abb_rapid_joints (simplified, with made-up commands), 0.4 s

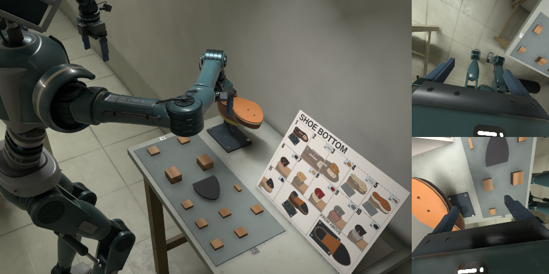R joints 98 63 -99 100 -87 87 -41, 463 -332 211, 2 1 -100, -98 22 -1, 103. L joints 152 29 -134 125 134 -62 63, 328 130 316, 0 0 -100, 0 -100 0, 110. Torso joints 401. Base. Camera -353 -1172 1077, 53 57 -63, 73 -68 0
T_ROB_R: MoveAbsJ [97.9,63.0,-98.9,99.9,-87.0,86.6,-40.9], v10, fine, tool0;
T_ROB_R: g_MoveTo 103.4;
T_ROB_L: MoveAbsJ [152.0,29.1,-134.3,125.5,134.1,-62.3,63.4], v10, fine, tool0;
T_ROB_L: g_MoveTo 110.0;
Set_torso [400.9];
Set_base [0.0,0.0,0.0];

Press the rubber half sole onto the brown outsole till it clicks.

T_ROB_R: MoveAbsJ [90.9,78.9,-102.2,112.7,-94.5,79.0,-43.7], v300, fine, tool0;
T_ROB_L: MoveAbsJ [152.0,29.0,-134.3,125.4,134.1,-62.2,63.4], v10, fine, tool0;
Set_base [0.0,0.2,0.0];
